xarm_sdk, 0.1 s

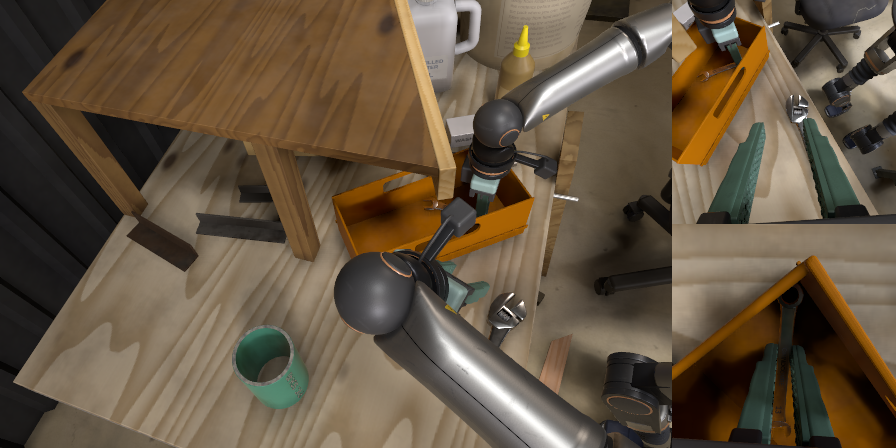R 537 -190 19, -1 -1 -100, 8 100 -1, 12. L 534 59 232, -27 -56 -79, -92 38 5, 36. Camera 519 357 797, 28 -49 -83, -94 -33 -12
right.set_servo_cartesian([536.5, -189.5, 19.1, -179.5, -0.5, 175.6])
right.set_gripper_position(131)
left.set_servo_cartesian([534.4, 59.0, 232.5, 176.3, -38.0, -109.9])
left.set_gripper_position(379)

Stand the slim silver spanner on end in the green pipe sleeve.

right.set_servo_cartesian([541.6, -185.1, 55.1, -179.5, -0.5, 181.1])
right.set_gripper_position(0)
left.set_servo_cartesian([534.0, 59.1, 233.1, 176.4, -38.0, -109.9])
